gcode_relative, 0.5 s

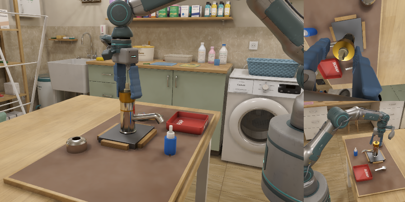R 577 366 160, 0 0 -100, 98 -22 0, 63. Camera 49 972 354, 54 -80 -26, -83 -56 1

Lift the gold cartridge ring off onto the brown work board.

G91 G1 X-0.6 Y1.8 Z-0.7 A-0.1 B0.1 C3.1 S42.5
